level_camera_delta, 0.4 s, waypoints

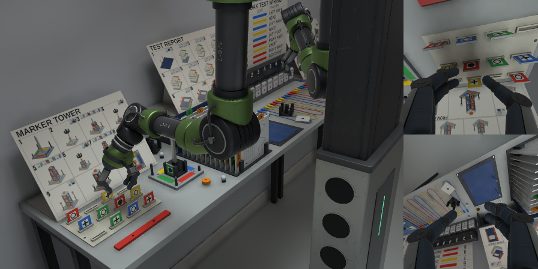R 327 450 1494, -15 95 27, -86 0 -50, 49, tips 0 -34 145, 12 33 146, -12 33 146. L -292 639 1027, -16 97 19, -82 -3 -58, 42, tips 0 30 145, 12 -29 147, -12 -29 147. Base. Camera 715, -3 43 90, 100 6 0

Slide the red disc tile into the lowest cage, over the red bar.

R500500500500500500499t500500500i500500500m500500500 L498540498501496504499t500500500i500500500m500500500 B500500500
